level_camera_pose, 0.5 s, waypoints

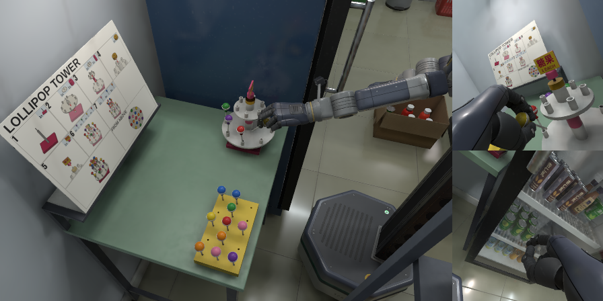R 539 842 878, 1 100 0, -87 1 49, 0, tips 33 78 95, 29 110 122, 6 40 64, -10 37 59, -22 38 55. L 111 708 680, -59 80 13, 81 57 16, 1, tips 17 -41 121, 23 -56 123, 6 -57 123, -10 -43 56, -22 -42 51. Base. Camera 1652, -1 78 63, 100 1 0
R635710470501600500413501549000t500500500i500500500m500500500r500500500l500500500 L528677420441580513581557516001t500500500i500500500m500500500r500500500l500500500 B500500500

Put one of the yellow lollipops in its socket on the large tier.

R635710469i499499500 L528675420442580513581556516002t499503502i500500501m500501500
